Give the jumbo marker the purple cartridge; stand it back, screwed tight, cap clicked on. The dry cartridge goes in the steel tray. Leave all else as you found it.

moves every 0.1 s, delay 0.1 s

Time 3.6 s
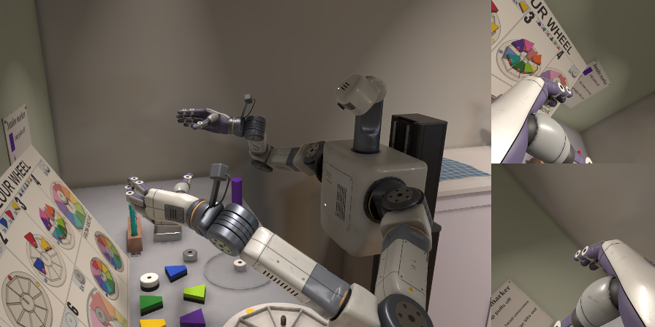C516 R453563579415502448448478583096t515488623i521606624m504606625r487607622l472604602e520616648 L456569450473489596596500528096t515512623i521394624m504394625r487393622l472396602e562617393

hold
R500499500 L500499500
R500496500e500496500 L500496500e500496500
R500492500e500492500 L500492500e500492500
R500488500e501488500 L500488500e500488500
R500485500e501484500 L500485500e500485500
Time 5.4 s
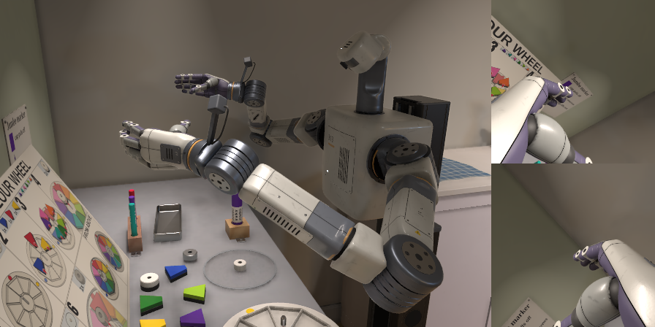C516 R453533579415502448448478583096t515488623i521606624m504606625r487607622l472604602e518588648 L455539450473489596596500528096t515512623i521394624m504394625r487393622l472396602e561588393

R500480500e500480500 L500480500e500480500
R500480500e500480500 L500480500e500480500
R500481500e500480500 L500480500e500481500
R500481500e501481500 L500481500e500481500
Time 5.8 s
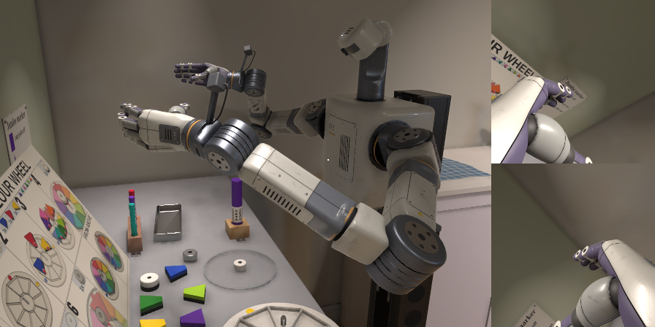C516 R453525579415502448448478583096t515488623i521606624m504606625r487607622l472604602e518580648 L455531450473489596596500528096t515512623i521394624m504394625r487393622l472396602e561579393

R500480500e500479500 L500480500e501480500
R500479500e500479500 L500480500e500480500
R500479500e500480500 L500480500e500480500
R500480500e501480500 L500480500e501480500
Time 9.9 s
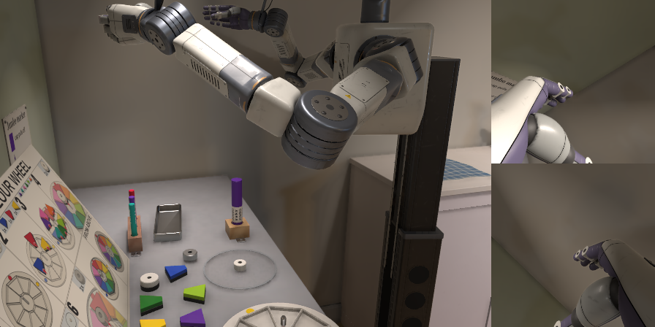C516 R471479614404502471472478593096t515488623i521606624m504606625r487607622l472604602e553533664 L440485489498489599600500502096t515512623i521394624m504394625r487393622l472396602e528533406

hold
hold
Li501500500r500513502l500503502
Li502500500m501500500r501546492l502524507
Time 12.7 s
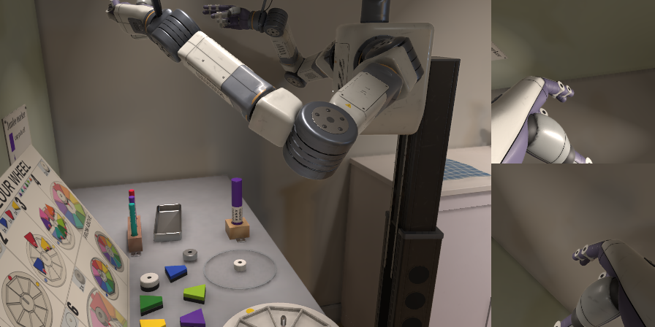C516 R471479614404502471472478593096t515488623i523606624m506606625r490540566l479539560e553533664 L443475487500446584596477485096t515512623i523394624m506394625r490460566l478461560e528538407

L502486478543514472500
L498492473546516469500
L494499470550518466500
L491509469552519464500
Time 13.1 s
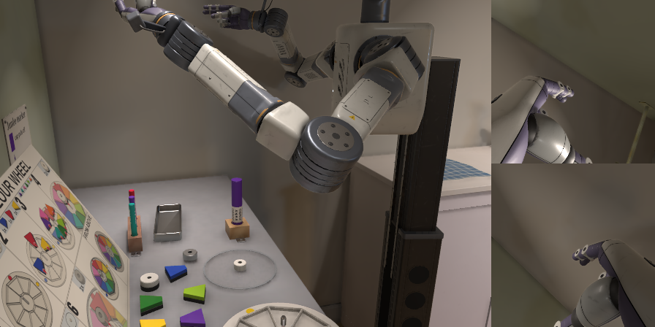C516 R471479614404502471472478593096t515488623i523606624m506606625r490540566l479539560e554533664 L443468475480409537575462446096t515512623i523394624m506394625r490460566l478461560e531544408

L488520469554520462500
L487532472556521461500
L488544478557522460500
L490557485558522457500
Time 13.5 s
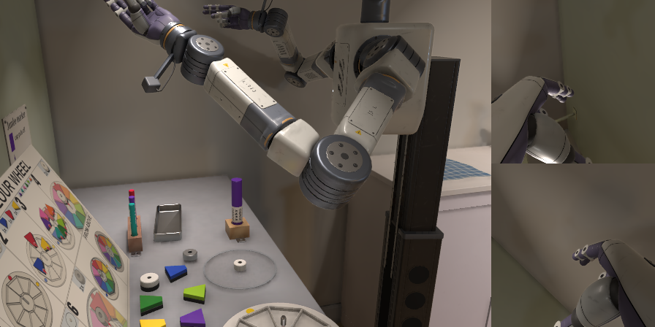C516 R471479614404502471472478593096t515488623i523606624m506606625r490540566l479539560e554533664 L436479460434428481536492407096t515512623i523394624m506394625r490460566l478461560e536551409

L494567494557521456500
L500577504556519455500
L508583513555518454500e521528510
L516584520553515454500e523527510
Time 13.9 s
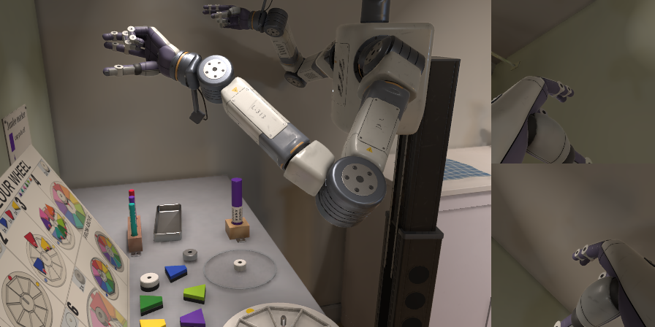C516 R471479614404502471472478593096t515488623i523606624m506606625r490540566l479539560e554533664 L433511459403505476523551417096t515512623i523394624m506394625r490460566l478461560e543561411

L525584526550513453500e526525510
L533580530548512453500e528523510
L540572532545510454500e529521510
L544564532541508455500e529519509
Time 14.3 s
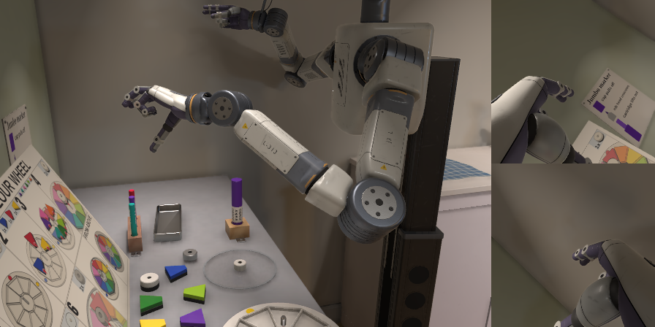C516 R471479614404502471472478593096t515488623i523606624m506606625r490540566l479539560e554533664 L446548472429567521555572458096t515512623i523394624m506394625r490460566l478461560e554572415

L547553530537507457500e529516509
L547543527534506460500e528513508
L545533524530505463500e527511507
L542524520526505467500e524508507
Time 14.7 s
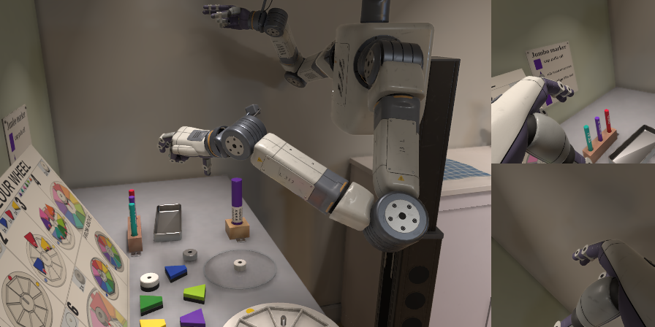C516 R471479614404502471472478593096t515488623i523606624m506606625r490540566l479539560e554533664 L467569485477573565588544483096t515512623i523394624m506394625r490460566l478461560e566579419

L537517517522504471500e521506506
L531512513518503476500e518505505
L525508510514503481500e514504504
L519505507511503485500e511502503
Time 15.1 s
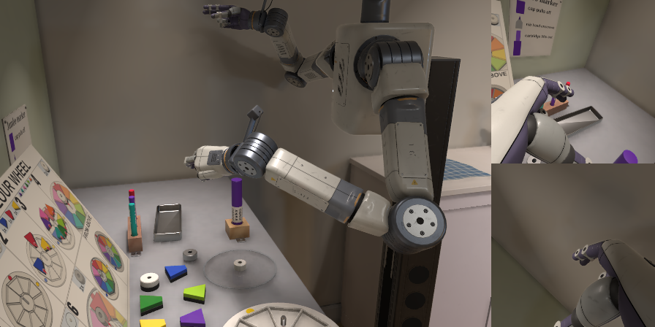C516 R471479614404502471472478593096t515488623i523606624m506606625r490540566l479539560e554533664 L483575493506553585599511487096t515512623i523394624m506394625r490460566l478461560e576582422

L512502504507502491500e507501502
L506501502503501495500
hold
hold
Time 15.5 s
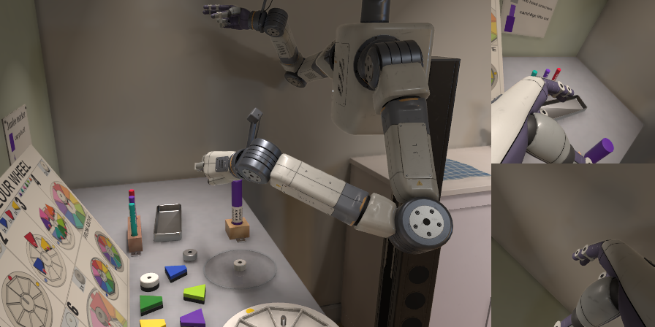C516 R471479614404502471472478593096t515488623i523606624m506606625r490540566l479539560e554533664 L488576495513544589599500485096t515512623i523394624m506394625r490460566l478461560e579583423

hold
R498503498500499499500t500510501i500486501m500489500
R495508496501497499500t500512501i500485501m500488500
R491515493502493498500t500513501i501487500m500488500
R489522490503491497500i501496500m500490500
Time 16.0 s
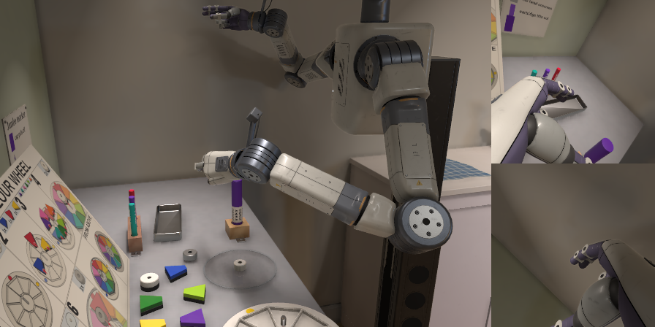C516 R470481613405503470470478593085t515496624i523594626m506598625r490540566l479539560e554533664 L488576495513544589599500485096t515512623i523394624m506394625r490460566l478461560e579583423

R487532486504488495500t500506500i500497500m500495500
R487540484505486494500t500502500i500499500m501500500e525502505
R489545482505484494500t500511500i499493500m500496500r500500499l500500499e527501504
R492547480505484494500t500501500i500499500m500499500r500501500e522505502
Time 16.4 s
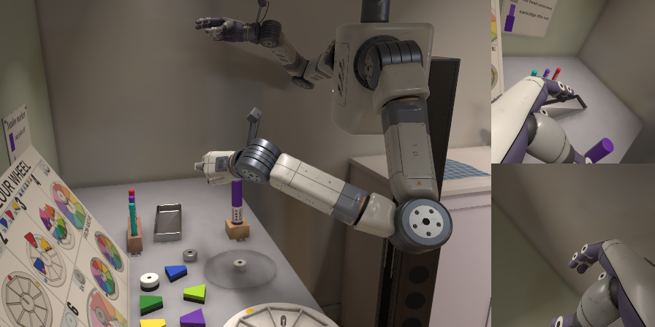C516 R465494607411511455454475585070t515504624i524588625m506590625r490540566l479539560e562535666 L487576495513544589599500485096t515512623i523394624m506394625r490460566l478461560e579583423

R497547479504485495500t500513500i500494500m500492499r500501498l500500499e519509500
R501548477504485494500t500497500i500503500m500500499r500500501l500500501e517508499
R505546476505485494500m500501500r500500501l500500501e515506499
R508545474505486495500e511505499
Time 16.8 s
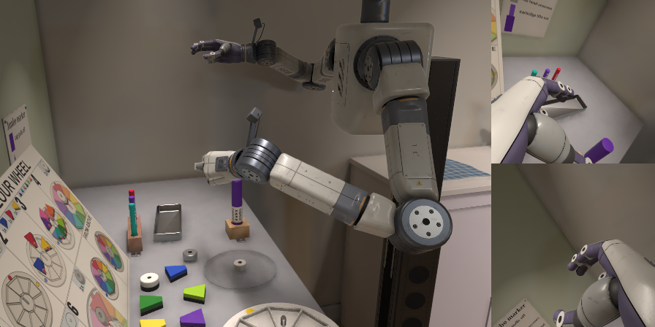C516 R464514597425521437434475571057t515513625i524584625m506585625r490541565l479539559e570538666 L487575495513544589599500485096t515512623i523394624m506394625r490460566l478461560e579582423

R512544473505486495500e510503500
R514542472504485494500
R515540470504485494500
R517539470505485494500
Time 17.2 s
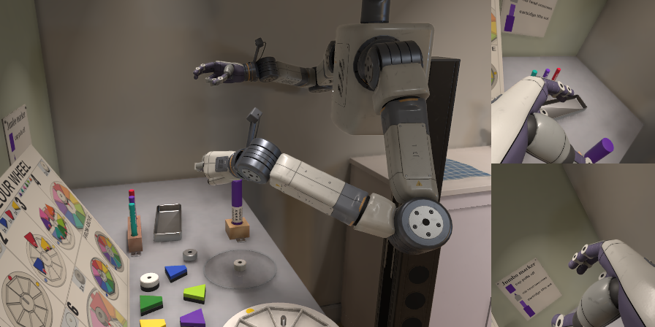C516 R469533586441531425419476554066t515507625i523588625m506588625r490540566l478539560e575540666 L487576495513544589599500485096t515512623i523394624m506394625r490460566l478461560e579583422

R519537469505485494500
R520536468505485494500
R521534467505485494500
R520535467505484494500
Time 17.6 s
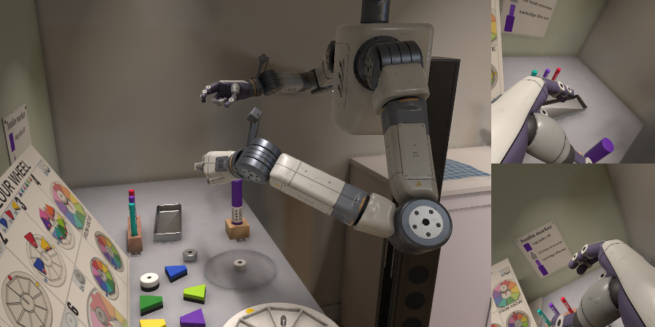C516 R478549572461540417408480534066t515506625i523588625m506588625r490540566l478539560e574541665 L487576495513544589599500485096t515512623i523394624m506394625r490460566l478461560e579583422

R514538469505484494500
R508543471505483494500
R505545472505483494500
R504545472506484494500
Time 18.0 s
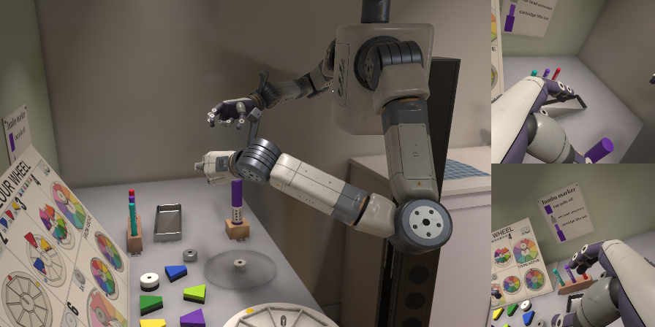C516 R485565559484548414401487511066t515506625i523588625m506588625r490540566l478539560e567545663 L488576495513544589599500485096t515512623i523394624m506394625r490460566l478461560e579583422

R505544471506485494500e465505489
R505542472505486494500
R505537476504488495500
R504530481504490496500
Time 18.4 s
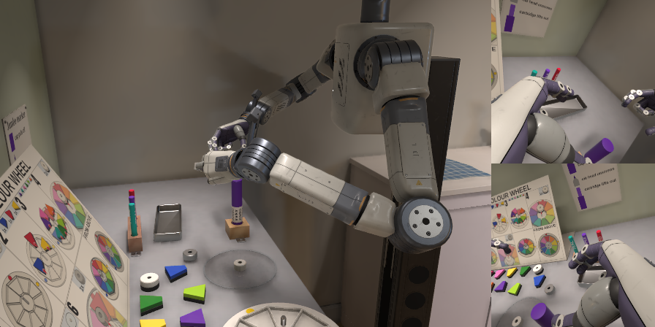C516 R488583547507555417401495488066t515506625i523588625m506588625r490540566l478539560e553548659 L487575495513544589599500485096t515512623i523394624m506394625r490460566l478461560e579582423

R503520487503493498500
R502513492502496498500
R501506497501498499500
hold
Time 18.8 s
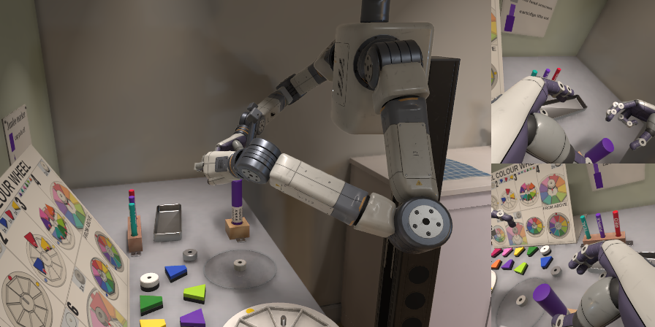C516 R489593541518557420403500477066t515506625i523588625m506588625r490540566l478539560e545548655 L487576495513544589599500485096t515512623i523394624m506394625r490460566l478461560e579582423

hold
R501502497t500505500i500494500m500494500 L501504502t500495501i500507501m500506500
R502505492t500511500i500488500m500488500 L501510504t500488501i500515501m500512500
R504509486t500511500i500488500m500488500 L502519509t500488501i501514501m500512500
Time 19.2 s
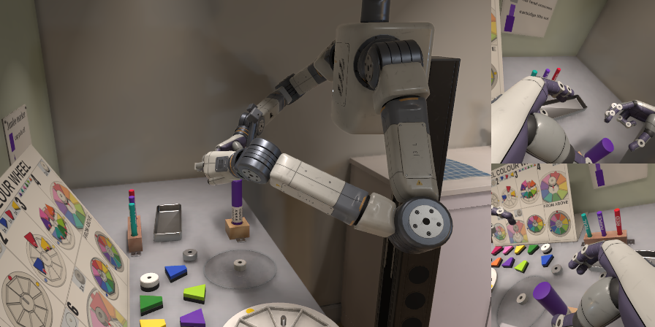C516 R490594541519558421403500477065t515507625i523587625m506587625r490540566l478539560e544549654 L488576495513544589599500485096t515511623i523396625m506395625r490460566l478461560e579583423

R505513482t500503500i500499500m500498500r500500499 L502528513t500487500i501511500m500512500
R506514479t501517497i500492499m500492498r500500498l500500498 L504538518t500488500i500511500m500512500
R506514480t500503500i500497500m500498500r500499500l501500500 L504544521t500487500i500511500m500512500
R505511484t500503500 L505547522t500487500i500511500m500512500
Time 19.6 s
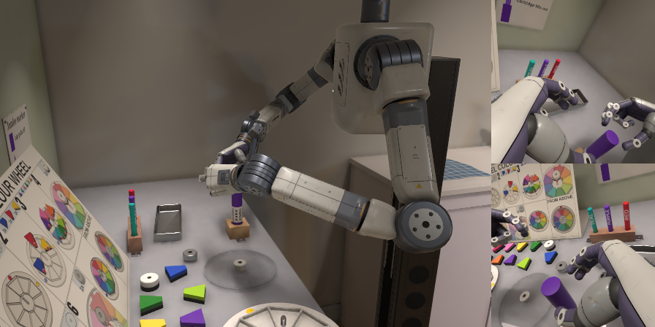C516 R491598534519558421403500476043t515518624i523577625m506577625r490540566l478539560e544557649 L489587500514544589599500485067t515495624i524414626m506411625r490460566l478461560e582586428

R503508489t499495501m500501501r500500501l500500501 L505548523t500497500i500501500m500502500
R501503495 L505546524t501483498i499508499m500508498r500500498l500500498
R501501499t500498500 L505541525t500497500i500503500m501505500r500500499l501500500
L505532525t500498500r500500501
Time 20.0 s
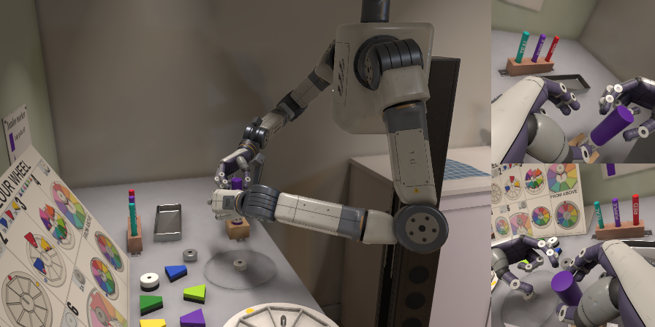C516 R493602529519558421403500477039t515520624i523574626m506574625r490540566l479539560e545563645 L490606509514544589599500485047t515483624i524422626m506421625r490460566l478461559e586590437

R500500500 L504523525t500492498i500506499m500505499r500499500l501500500
L504517525t500501500i500500499m499500500r500500501l500500501
L503513524i500499500m500499500e503507520
L503509518m500498501e503506516
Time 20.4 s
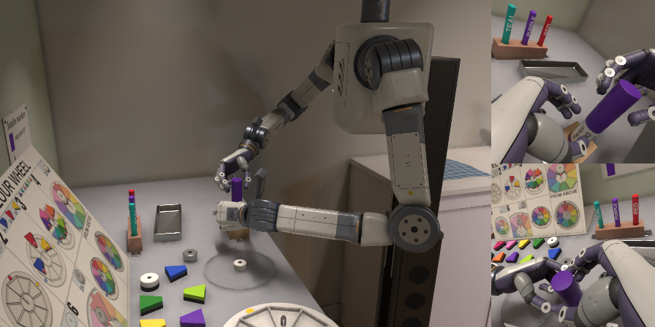C516 R493602529519558421403500477039t515519624i523574626m506574625r490540566l478539560e545563645 L492617520513544589599500485031t516475623i523429625m506428624r490459566l479461559e587593445

L502506512e502503510
L501503506e501501504
Le500500501
hold
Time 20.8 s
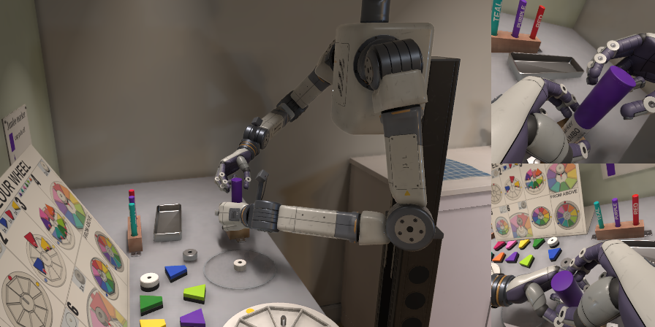C516 R493602529519558420403500477039t515519624i523574626m506574625r490540566l478539560e545563646 L493620526513544589599500485039t515480624i524426625m506426625r490460567l479461560e587595450

hold
Rt500505500i500495500m500495500 Lt500495500i500505500m500505500
hold
Rt500505500i500494500m500495500 Lt500495500i500505500m500505500
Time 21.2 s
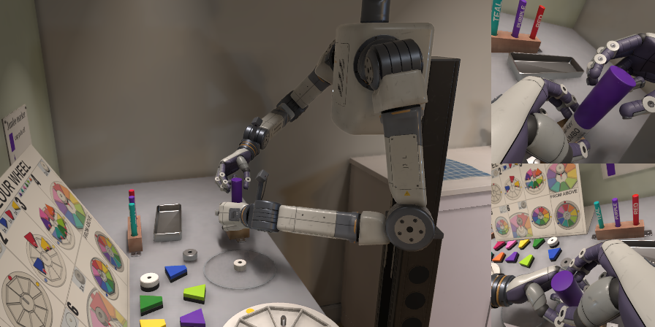C516 R493602529519558421403500477035t515522624i523571626m506572625r490540566l478539560e545563645 L493620526513544589599500485035t515478624i524428625m506428625r490460567l479461560e587595449

Rt500504500i500494500m500495500 L500500500t500496500i500505500m500505500
Rt500504500i500494500m500495500 Li500505500m500505500
Rt500499500i500499500m500495500 Lt500502500i500503500m500505500
Rt501510498i500495499m500497499r500500499l501500499 Lt501485496i499507498m500506497r500500498l500500499
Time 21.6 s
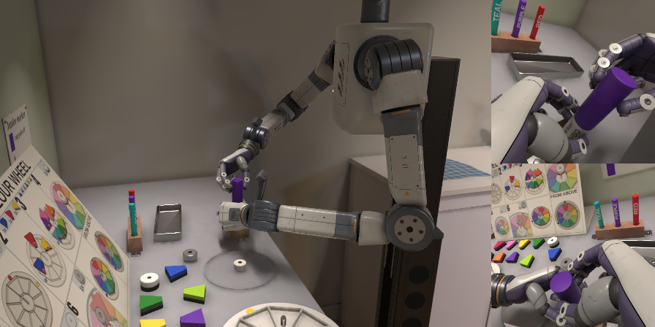C516 R493602529519558421403500477028t515524625i524566626m506567626r490540566l478539560e545563646 L493620526513544589599500485027t515475624i524433626m506433626r490460567l479461560e587595449

Rt502527491i498488496m499490495r500500497l501500497 Lt503468489i498514495m499513494r500500497l500500497
Rt505542482i497480492m499483491 Lt505457480i497520492m499519490l501500497
Rt505543480i497477491m499480490r500500497l501500497 Lr500500497
R500498500i497476491m499479491r500500497l501500497 Li497522492m499521491r500500497l501499497
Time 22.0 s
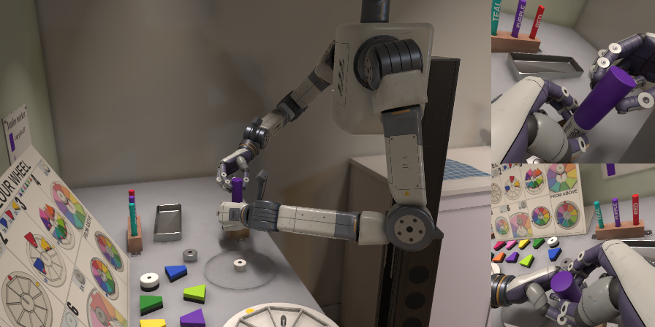C516 R493602529519558421403500477024t515527624i523566626m506566625r490540564l479539557e545563645 L493620526513544589599500485023t515472624i524434625m506434625r490460564l479461557e587595450

R500494500r500500497
R500490500t506542480r500500497l500500498 Lr500500497l500500498
R500487500m500479490r500500497l500500498 Lr500500497l500500498
R500485499
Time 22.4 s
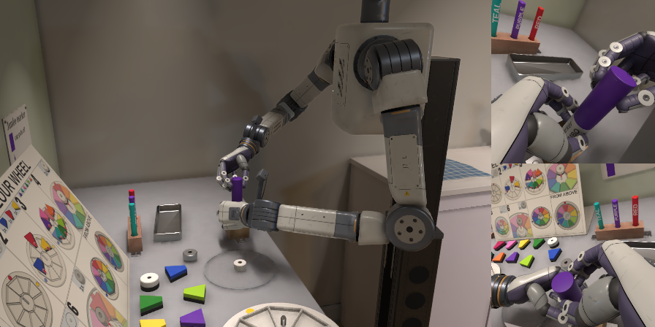C516 R493600529519558421403500477023t513527624i523566626m504566625r490540560l479539554e545563646 L493620526513544589599500485023t516472624i523434625m504434625r490460560l479460554e587595450

R501487501i497476490r500501498l500501498 Lt505459480r500499497l500499498
R501489500
R500490500
R500493500m502480491r499501499l500501499 Lr500499499l500499499
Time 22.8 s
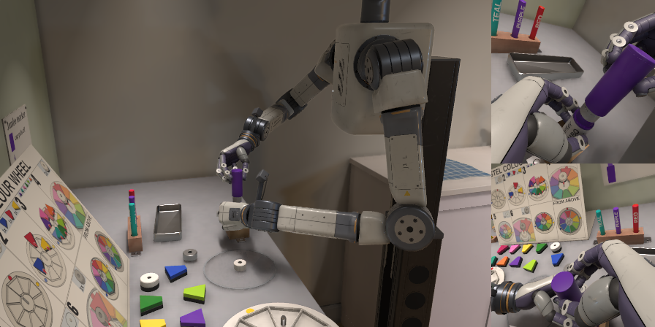C516 R493594529519558421403500477023t514527624i522566626m503565625r491540558l479540552e544561647 L493620526513544589599500485023t515472624i523434625m504434625r490459557l479460552e587595449

hold
hold
Rr500501499l500501499 Lt504459480r499499499
L500500500500500500500
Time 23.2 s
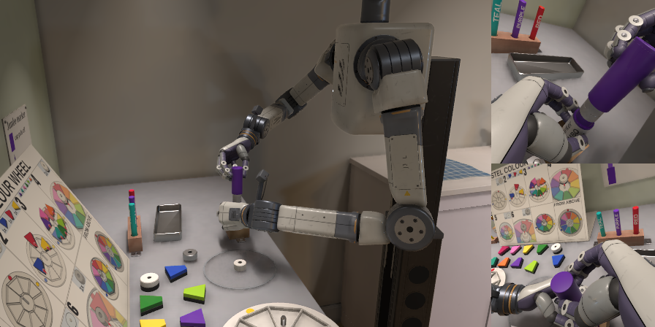C516 R493593529519558421403500477024t514527624i523565625m507565625r490542557l478541551e544561647 L493620526513544589599500485023t515472624i523434625m504434625r490458556l478459551e587595449

R500499500t506540482i498478492m498482492r500501499
R500494500t505534486i499482493m499485493r500502499
R500488500t504530489i499484495m499487495
R500478501t503527490i498485495m500488495e494489505
R498471504t503525492i497486496m499489496e493483508
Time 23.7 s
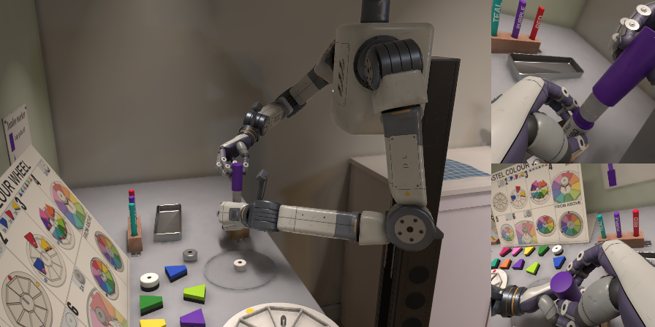C516 R493589529519558421403500477024t515526624i525565625m506565625r490543556l478542551e544560647 L493620526513544589599500485023t515472624i523434625m504434625r490458556l478459551e587595449

R492473518t503523493i497487496m499490496e497472516
R486482534t503522493i498488496m500491496e503461524
R483492545t502522494m500491497
R482498548t502521494i499489497m500492497
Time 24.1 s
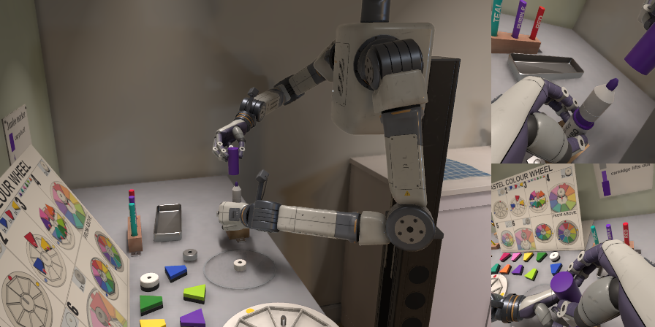C516 R489580538519558421403500477025t515526624i523565625m506565625r490543556l478542551e543549654 L493620526513544589599500485023t515472624i523434625m504434625r490458556l478459551e587595449

R483507545
R484514539t502521494e512485510
R486523532t502520494e515510503
R491537524e514525497 L500501500
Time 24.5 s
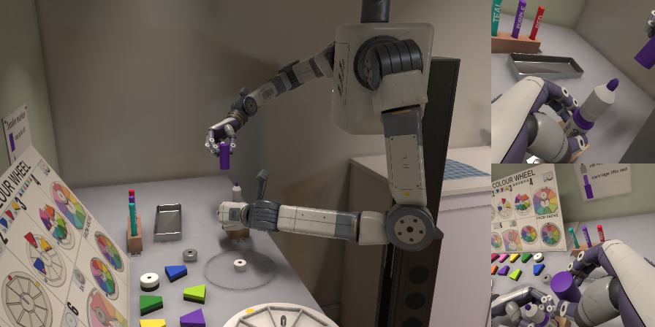C516 R482584556519558420403500477025t515526624i524566626m506565625r490543556l478542551e547535661 L493620526513544589599500485023t515472624i523434625m504434625r490458556l478459551e587595449

R494549516
R498554507
R499555502
R500553499
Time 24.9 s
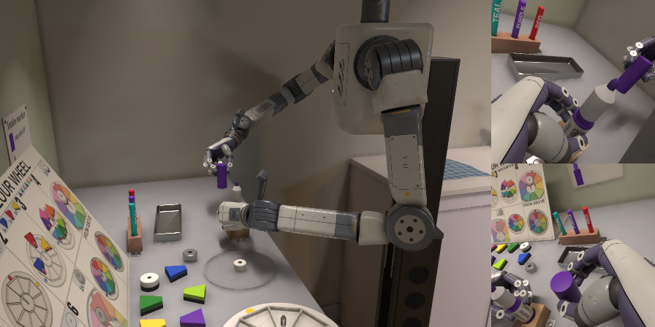C516 R480604562519557420403500477025t515526624i524566626m506565625r490543556l478542551e552548658 L493620526513544589599500485023t515472624i523434625m504434625r490458556l478459551e587595449

R501550499
R501540500 Lt503460480m502521490r500499500
R500529500
R500519500e501511492
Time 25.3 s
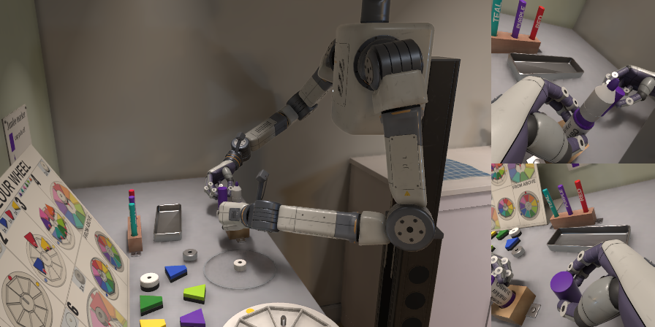C516 R480622562519557420403500477025t515526624i524566626m506565625r490543556l478542551e555563650 L493620526513544589599500485023t515472624i523434625m506434625r490457556l478459551e587595449

R499511500e500505496 Lm498520491
Re500502498
hold
hold
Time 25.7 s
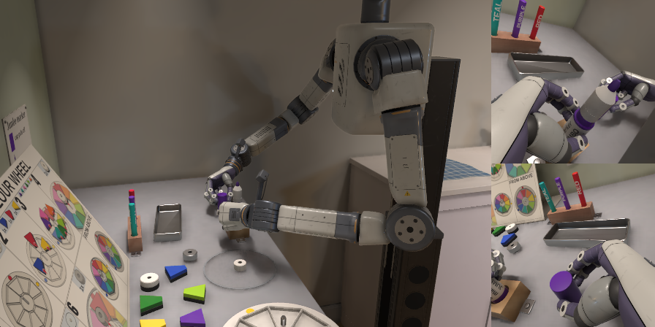C516 R480626562519558420403500477025t516526624i524566626m506565625r490543556l478542551e556566648 L493620526513544589599500485023t515472624i524434625m507434625r490457556l478459551e587595449

Rt500517496i499491497m500494498
Rt500507498i499496499m500497499
Rt500499500i500501500m500501500
Rt500497500i500503500m500503500
Rt500496500i500505500m500505500
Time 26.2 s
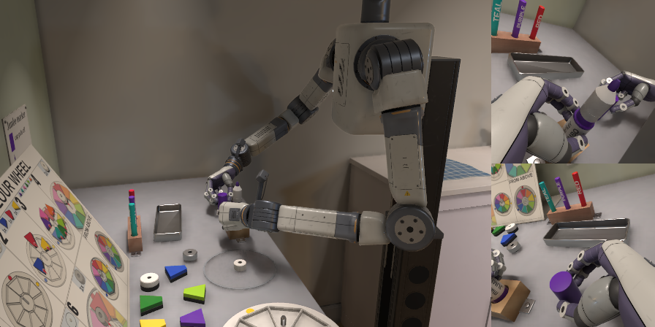C516 R480626562519558421403500477027t516524624i524566626m506566625r490543556l478542551e556566648 L493620526513544589599500485023t515472624i524434625m507434625r490457556l478459551e587595449

Rt500487500i500515500m500515500r500498504l500499503
Rt500478500i500524500m500524500r500499503
Rt499482500i500519500r500498507l501498506 Lt504460481
Rm500511500r500499504l500499503
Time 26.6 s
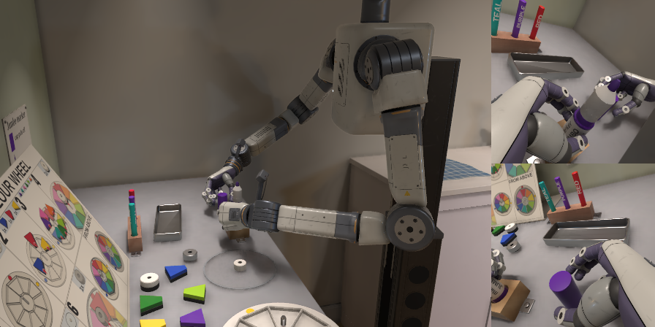C516 R480626562519558421403500477055t516512625i524582626m507581625r490542558l478541553e556566648 L493620526513544589599500485023t515472624i524434625m507434625r490457556l478459551e587595449

Rr500500504
Rr500500502l500500502
R500497500r500500502
R500492500t500501500r500500502
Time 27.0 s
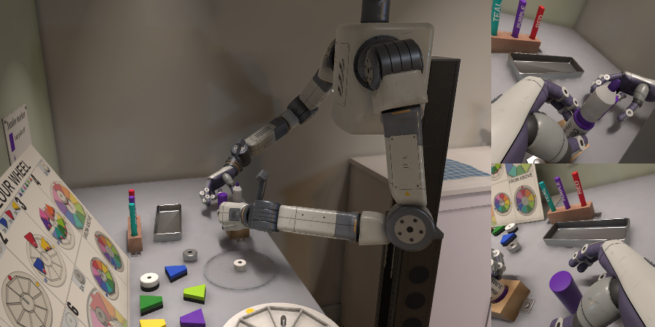C516 R480626562519558421403500477075t515501624i524591626m507592625r490541563l478540556e556566648 L493620526513544589599500485023t515472624i524434625m507434625r490457556l478459551e587595449

R500483502r500500502l501500502
R499474503r500499501
R498469505r500499501
R498469506e496477514 Lt505460480i497522491
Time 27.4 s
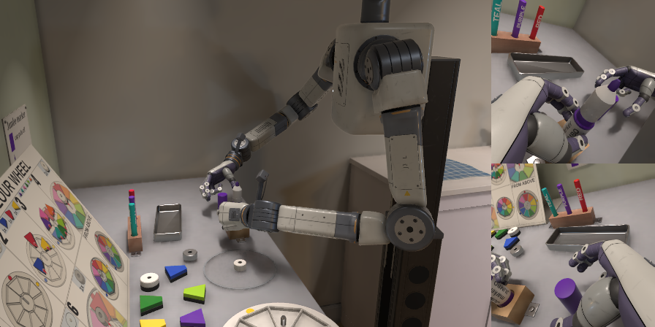C516 R480620562519558421403500477075t515502624i524592626m507592625r490541566l479540559e555562651 L493620526513544589599500485023t515472624i524434625m507434625r490457556l478459551e587595449

R498475506e497481511
R499484504e499488507
R500492502l500499500e500495503
Re500498501
